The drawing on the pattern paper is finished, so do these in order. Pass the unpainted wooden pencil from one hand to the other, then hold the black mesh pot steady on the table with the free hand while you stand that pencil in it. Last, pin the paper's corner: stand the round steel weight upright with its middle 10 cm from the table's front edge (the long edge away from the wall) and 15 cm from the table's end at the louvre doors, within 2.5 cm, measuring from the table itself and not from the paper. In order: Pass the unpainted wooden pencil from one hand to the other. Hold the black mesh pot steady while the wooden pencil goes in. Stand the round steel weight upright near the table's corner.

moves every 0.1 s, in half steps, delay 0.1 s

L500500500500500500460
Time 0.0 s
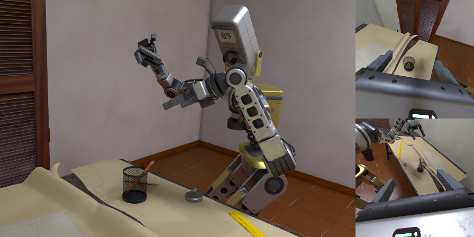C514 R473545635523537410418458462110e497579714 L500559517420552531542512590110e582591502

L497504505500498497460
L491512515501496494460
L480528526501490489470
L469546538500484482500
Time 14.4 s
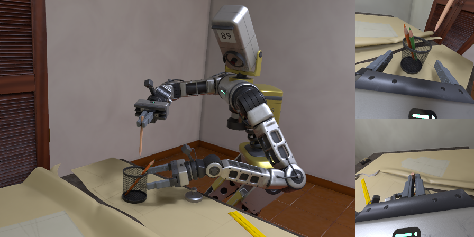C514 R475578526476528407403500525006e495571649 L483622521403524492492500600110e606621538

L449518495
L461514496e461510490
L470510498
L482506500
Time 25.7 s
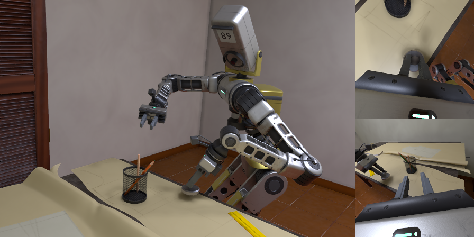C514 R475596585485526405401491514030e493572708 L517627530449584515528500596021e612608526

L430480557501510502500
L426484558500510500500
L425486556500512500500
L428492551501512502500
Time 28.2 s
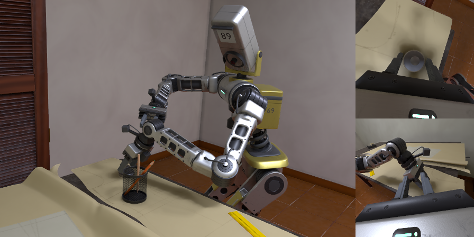C514 R475596585485526405401491514030e493572708 L459633565454584529553500585060e545610519

L503496500
L506490498
L509476495
L515460490
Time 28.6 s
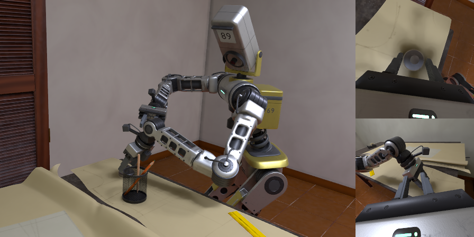C514 R475596585485526405401491514030e493572708 L459632565454584529553500585060e545610518

L520442486
L523430484
L526426484
L524434485
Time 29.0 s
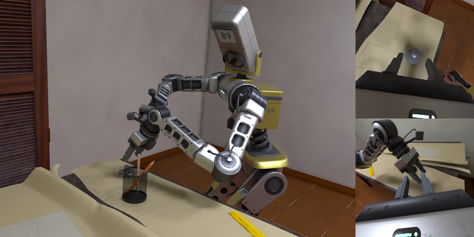C514 R475596585485526405401491514030e493572708 L463621563454584528553500585060e545605514

L517448489
L509470495
L503486497
L502496499
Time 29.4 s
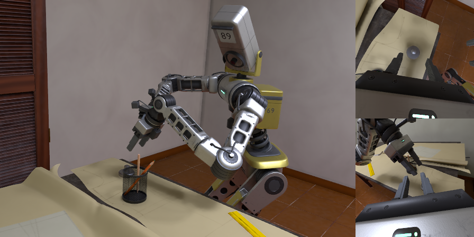C514 R475596585485526405401491514030e493572708 L467609560454584528553500585060e545600511

hold
hold
hold
hold
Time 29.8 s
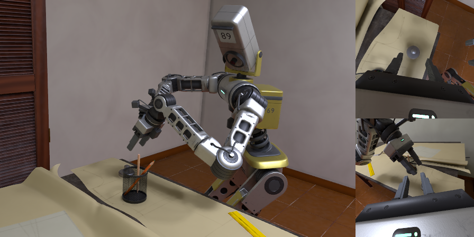C514 R475596585485526405401491514030e493572708 L468609560454584528553500585060e545600511

hold
hold
hold
hold
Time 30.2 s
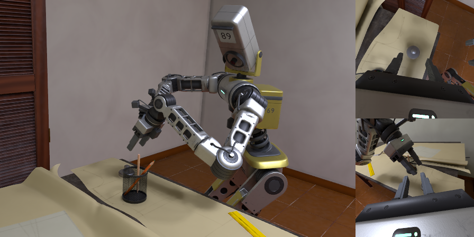C514 R475596585485526405401491514030e493572708 L468609560454584528553500585060e545600511

done
